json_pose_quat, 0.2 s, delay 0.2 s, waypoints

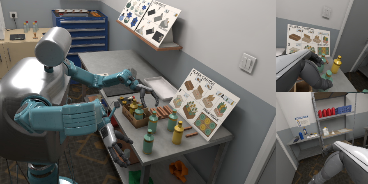R 456 -308 221, 77 -15 -61, -19 -98 0, 96, tips 15 -12 123, 21 106 124, 4 106 125. L 603 114 171, 26 -74 -62, -94 -34 2, 58, tips 15 -10 125, 21 -83 126, 4 -83 125. Base. Camera 387 -973 872, 11 86 -49, 99 -8 8
{"right": {"position": [0.456, -0.308, 0.221], "rotation": [0.044, 0.894, -0.084, 0.437], "gripper": 0.096, "thumb": [0.015, -0.012, 0.123], "index": [0.021, 0.106, 0.124], "middle": [0.004, 0.106, 0.125]}, "left": {"position": [0.603, 0.114, 0.171], "rotation": [0.256, 0.741, -0.513, 0.350], "gripper": 0.058, "thumb": [0.015, -0.010, 0.125], "index": [0.021, -0.083, 0.126], "middle": [0.004, -0.083, 0.125]}, "base": [0.000, 0.000, 0.000]}

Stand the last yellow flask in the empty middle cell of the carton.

{"right": {"rotation": [0.042, 0.892, -0.085, 0.442]}, "left": {"position": [0.644, 0.085, 0.175], "rotation": [0.265, 0.734, -0.507, 0.365], "middle": [0.005, -0.083, 0.125]}}
